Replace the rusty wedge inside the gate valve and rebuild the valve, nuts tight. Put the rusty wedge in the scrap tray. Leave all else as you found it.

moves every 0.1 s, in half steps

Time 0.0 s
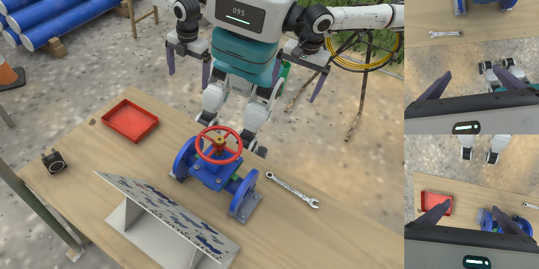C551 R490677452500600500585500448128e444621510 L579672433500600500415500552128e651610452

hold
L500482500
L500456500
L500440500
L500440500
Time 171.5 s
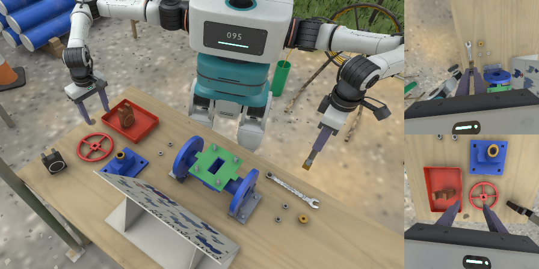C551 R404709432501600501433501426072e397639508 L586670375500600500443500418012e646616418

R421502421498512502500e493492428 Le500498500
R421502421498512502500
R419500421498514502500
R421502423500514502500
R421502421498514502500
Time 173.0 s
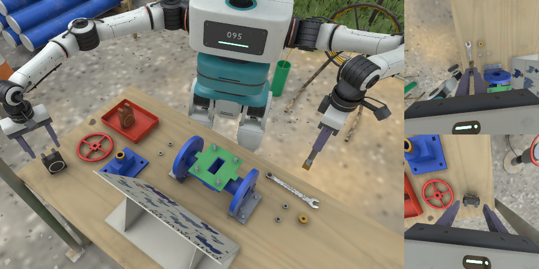C551 R368714397500600500420500440072e405640462 L586670375500600500443500418012e646616418

R500554500500496500500
R500540500500498500500
R500520500
hold
hold
R500500502500498500460
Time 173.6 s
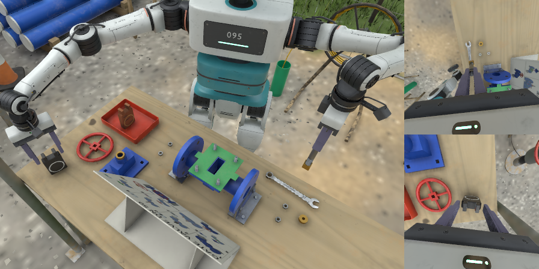C551 R368721396500600500421500439072e405644461 L586670375500600500443500418012e646616418

R498500502500500500460
R498500500500500500460
R500500500500500500460
R500500500500500500460
R500500500500500500490
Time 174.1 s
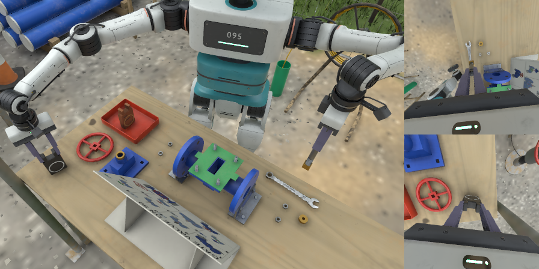C551 R368721397500600500421500438048e405644461 L586670375500600500443500418012e646616418

R500494500500500500490
R504470500500500500490
R512438498
R538422495498498500500
R564422493498496500500
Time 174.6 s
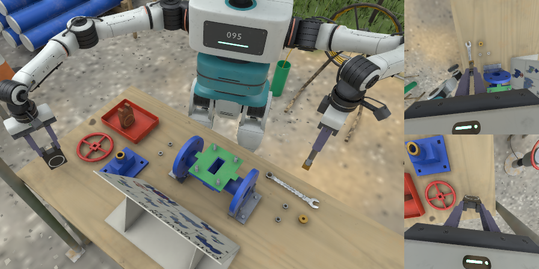C551 R374709396500600500422500438048e404639464 L586670375500600501443500418012e646616418

R580432493500496500500
R590442491500494498500e494476516
R594448490500494498500e498474506
R594450492500496498500
R596454492500494500500
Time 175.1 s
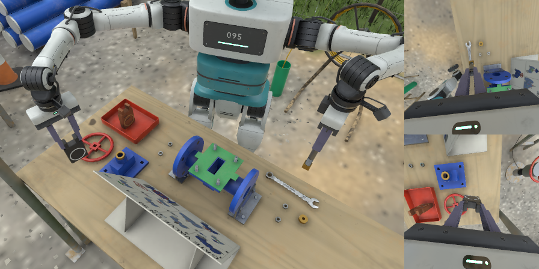C551 R398695394500600500425500434048e402633469 L586670375500600501443500418012e646616418

R598458488500494500500 L500496500498502500500
R600462488500494498500
R600466490500494498500 L500498500500500500500
R600466490500494498500
R600468490500494500500
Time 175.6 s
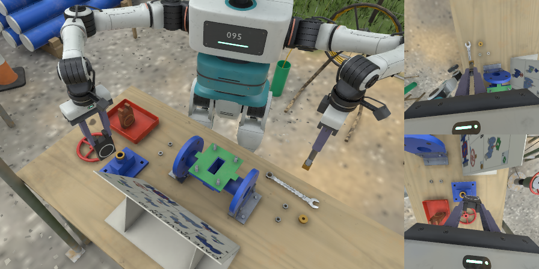C551 R426686391500600500429500430048e405629463 L586670375500600500442500418012e646616418

R600468490500494500500
R600468490500494498500e525478462
R600470490500494498500e529476460
R598470490500496500500e533478457
R600468490500494500500e539480453
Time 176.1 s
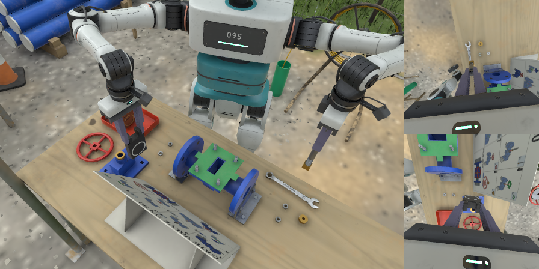C551 R453678388500600500432500426048e412624452 L586670375500600500442500418012e646616418

R600468490498494500500e543478453
R600470490500494500500e549476453
R600472490500494498500
R602480490500494498500
R602490490498494500500
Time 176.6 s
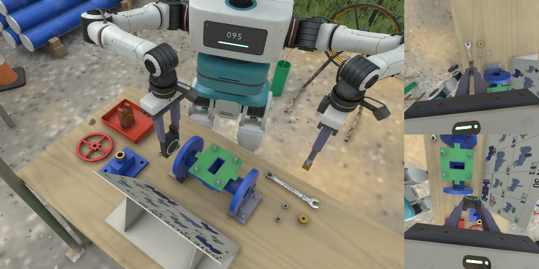C551 R478672385500600500436500423048e427619438 L586670375500600500442500418012e646616418

R602498490498494500500
R602502490500494500500
R602506490500494498500
R600510490498494498500
R586508493 L500498502
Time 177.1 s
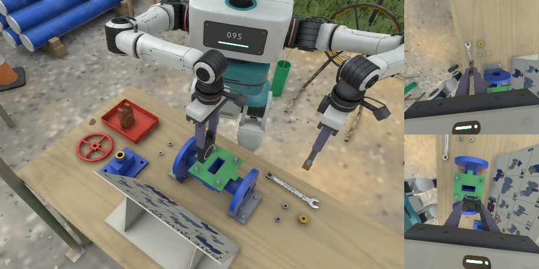C551 R509675383500600500441500419048e446618427 L586670375500600500442500418012e646616418

R568506495500496500500
R538502497
hold
R498496500
hold
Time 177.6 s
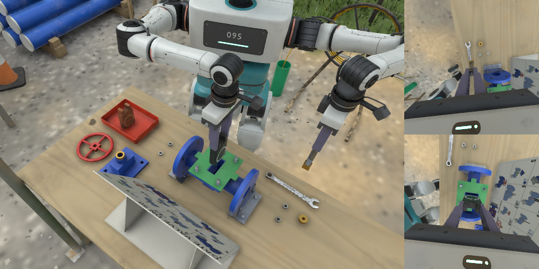C551 R515676382500600500442500418048e454618424 L586670375500600500442500418012e646616418

hold
hold
R498496500
hold
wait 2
R500514502
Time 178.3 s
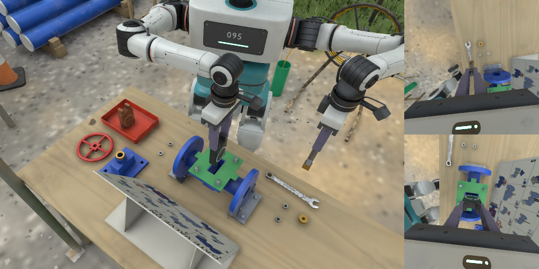C551 R515676382500600500442500418048e454618424 L586670375500600500442500418012e646616418

R500530502500502500500
R500540502
R500542502
R500544502
R500544500
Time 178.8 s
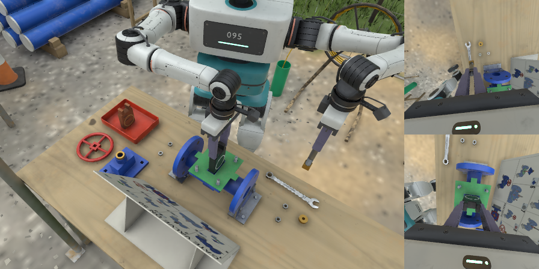C551 R515688382500600500442500419048e453624423 L586670375500600500442500418012e646616418

R500544502
R500544500
R500544502
R500542502
R502534502
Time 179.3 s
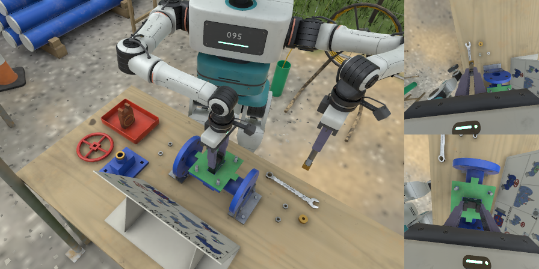C551 R515701382500600500442500419048e452630423 L586670375500600500442500418012e646616418

R500526500
R500522500
R500516500
R500506500
hold
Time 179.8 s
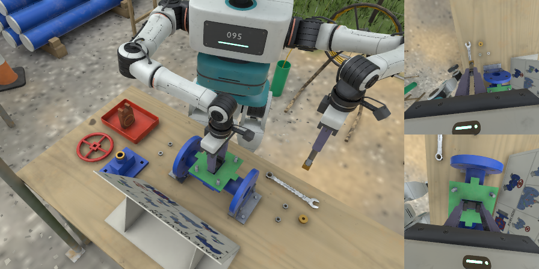C551 R515706382500600500442500419048e452634422 L586670375500600500442500418012e646616418

hold
R500500502500500500518
hold
hold
hold
R496482500500502500500 L484498502
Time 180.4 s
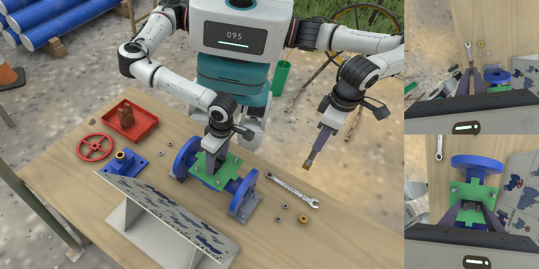C551 R515706382500600500441500419066e452634422 L586670375500600500442500418012e646616418

R492450502500504500500 L454498505
R466438509500518500504e470460514 L424496507
R422450515500540500500 L406494510
R390470522500556500500 L400494510
R380484526500562500500 L398496510e429472463
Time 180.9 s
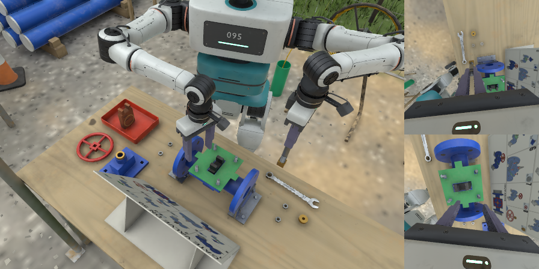C551 R497694386500600499418500442070e439626429 L563669377500600500442500418012e633611409

R378496526502564500500 L398498510e423472467
R378502526502564500500 L400496512e419476469
R378510526502564500500 L400498512e418482473
R380520524500562500500 L400498510
R384534524500560502500 L400500510
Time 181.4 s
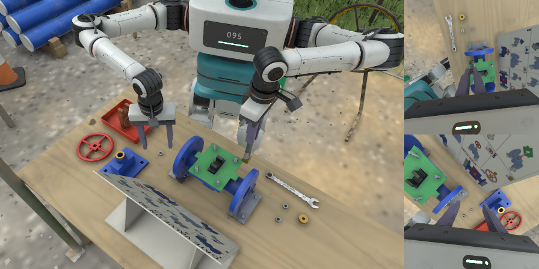C551 R464697392501600499400501500070e415627447 L536669380500600500442501418012e610605401

R388546524502558502500 L400500510
R390554524502558500500 L408500509
R390556522500558500500 L424498507
R400550520500552502500 L450498505
R418542517500542502500e481508542 L478498502
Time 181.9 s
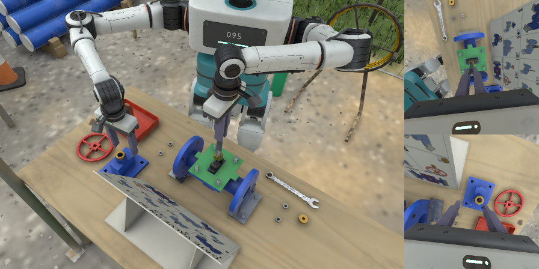C551 R435711399500600500413500550070e403634465 L516670382500600500442500418012e590605398

R444528511500528502500e488504528 Le498494504
R476510506500514502500
hold
hold
R500500498500498500500
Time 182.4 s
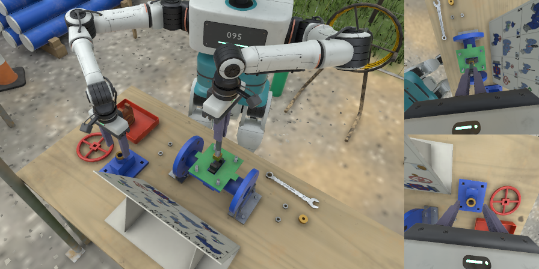C551 R430713400500600500419500558070e402635468 L516670382500600500442500418012e589604399

hold
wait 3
L500498498
hold
hold
hold
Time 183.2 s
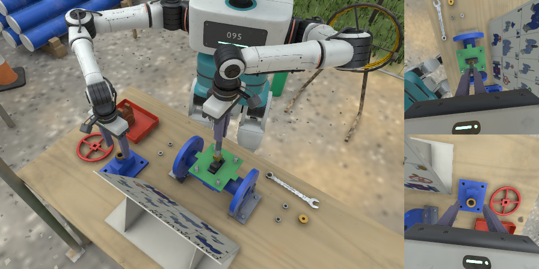C551 R430714399500600500418500558070e402635468 L516670382500600500442500418012e589604399

R502530500 L500518502
R502562500 L500536502
R500578500 L500538500
R500574498 L500528500
R502560500 L500522500
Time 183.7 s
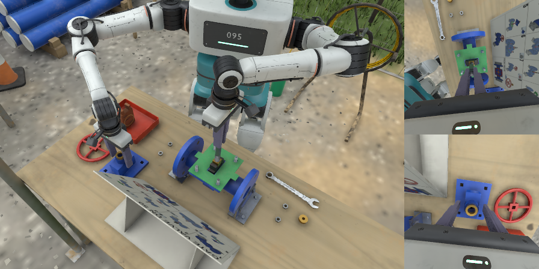C551 R430730399500600500418500558070e403641466 L516678382500600500442500418012e589608397

R500540500 L500518500
R500520500
hold
R500500500
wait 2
R500500500500500500460 L500502500500500500518
R500500500500500500460
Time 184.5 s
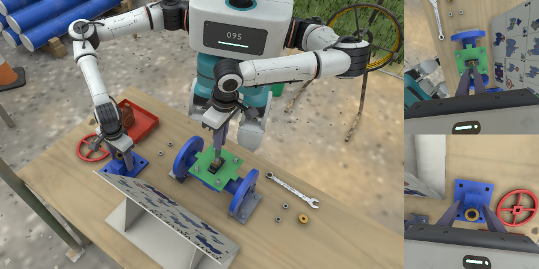C551 R430734399500600500418500558070e403643465 L516680382500600500442500418012e590609397

R500500500500500500460
hold
R500500500500500500460
R500500500500500500490
R500482500500500500490 L500482500
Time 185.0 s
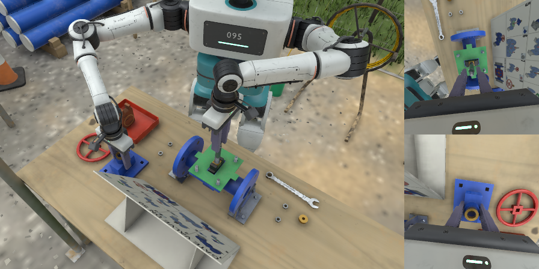C551 R430734399500600500418500558044e403643465 L516680382500600500442500418030e590609397

R502452500500500500490 L500452500
R504414496e494466508 L518440496
R510388494e496454510 L554456487500500500503
R514374494 L580498479
R520378494 L588542475
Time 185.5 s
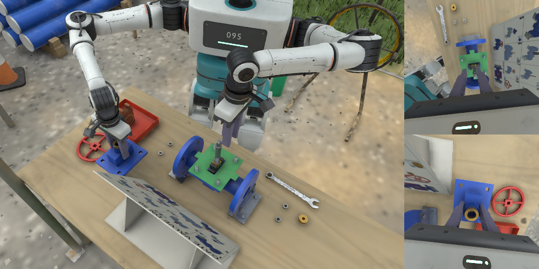C551 R432715399500600501418499558044e403635467 L525671379500600500442500418030e598606398

R528386492 L588570473e576530499
R542396491 L588578475500502500500
R556404487 L586578475
R572416485 L584580475
R582426483 L578584477
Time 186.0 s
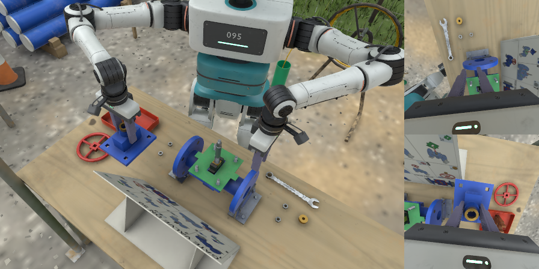C551 R442691397500600500418499558044e406626461 L546689372499600500442500419033e619617399

R586432483 L574590479
R586436483e541464451 L570594479e540538509
R588438483e545462453 L566594479
R588436483e551462453 L564594481
R588436483e555462455 L566596481
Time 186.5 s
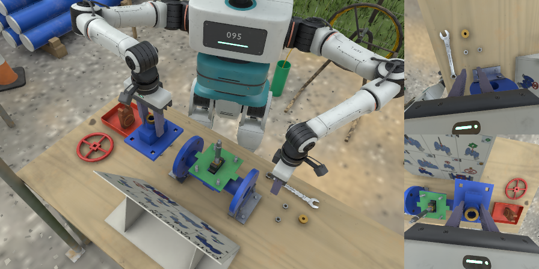C551 R468674392500600500418499558044e419617447 L567718365500600501442500419033e630628402

R588438483e559462459 L560586481
R590440483e565466459 L548572485
R592448483e571468461 L534548491
R598458482e575472463 L514520496
R600472482e579480465
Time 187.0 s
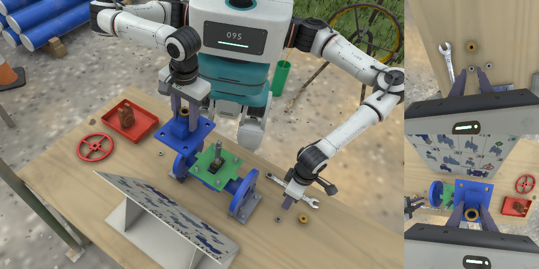C551 R493661386500600500418499558044e438608435 L578734362500600500442500419033e633636403

R600484480e583488467
R592494483e578494473 L500498502
R576498485e564498481
R550496491e542500489
R520494498e518500496
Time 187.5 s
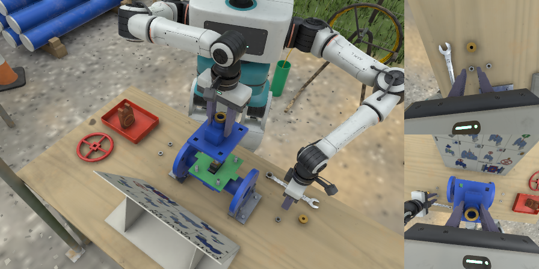C551 R515662382500600500418500558044e457607427 L578734362500600500442500419033e633636403

Re500496502
hold
hold
hold
R498510500 L500516502500502500500
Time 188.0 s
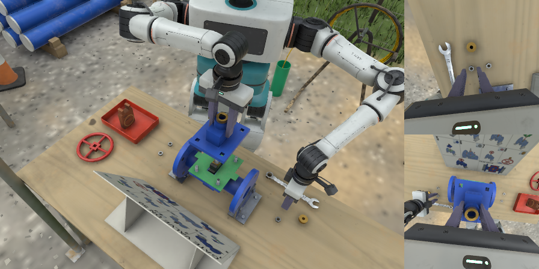C551 R516662382500600500418500558044e457607427 L578734362500600500442500419033e633635403

R498532500 L500532502498504500500
R498546502 L502536502
R500546502 L502528500500502500500
R500546502 L500514500
R500546502
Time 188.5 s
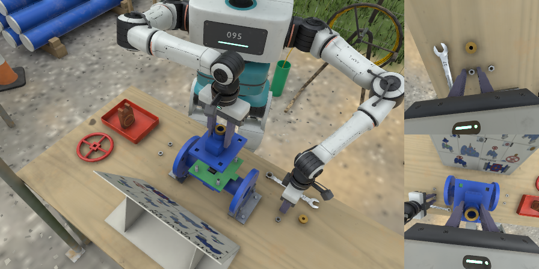C551 R515676382500600500418500558044e455614426 L578742362500600500440500420033e632639402

R500546502
R502544502
R500542500
R500536502
R500520502
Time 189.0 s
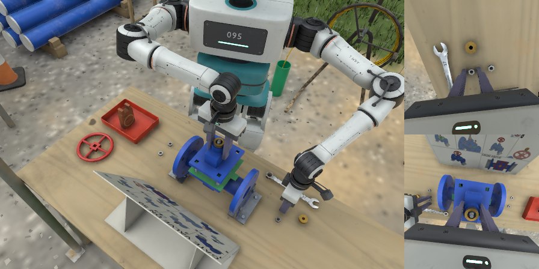C551 R516690382500600500418500558044e453621424 L578742362500600500440500420033e632639402

hold
hold
hold
hold
hold
R500496502
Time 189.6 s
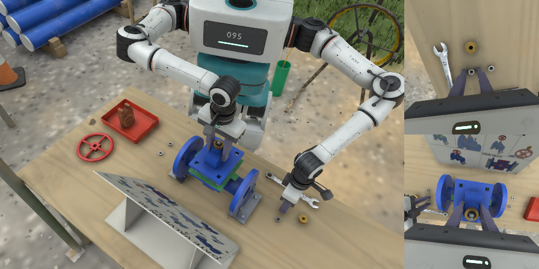C551 R516692382500600500418500558044e453621424 L578742362500600500440500420033e632639402

R500504502
R500510502
R500508502
hold
R500492502
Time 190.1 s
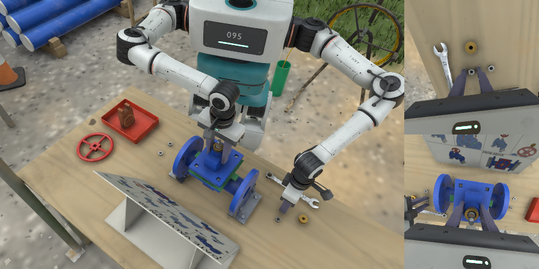C551 R515695382500600500418500558044e453623423 L578742362500600500440500420033e632639402

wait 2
R500498502
R500508502
R500512502
R500510500
hold
